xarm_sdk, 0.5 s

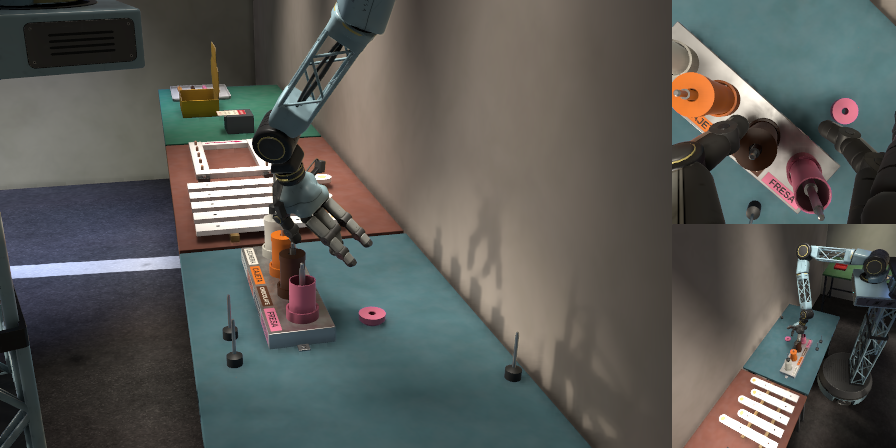R 578 172 940, 35 15 -92, 41 -91 1, 82, tips 0 -54 176, 30 121 160, 0 52 178, -30 120 161. Camera -91 -1154 1576, 44 81 -37, 88 -48 1
arm.set_servo_cartesian([578.3, 172.3, 939.9, 179.2, -22.6, 24.8])
arm.set_gripper_position(457)
arm.move_thumb(0.0, -53.7, 175.5)
arm.move_index(30.3, 121.2, 159.9)
arm.move_middle(0.0, 51.5, 177.5)
arm.move_ring(-30.3, 120.3, 160.6)

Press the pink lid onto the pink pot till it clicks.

arm.set_servo_cartesian([624.7, 97.9, 909.5, 179.4, -22.4, 5.3])
arm.set_gripper_position(463)
arm.move_thumb(0.0, -54.1, 175.7)
arm.move_index(30.3, 124.1, 157.4)
arm.move_middle(0.0, 52.3, 177.5)
arm.move_ring(-30.3, 124.3, 156.6)
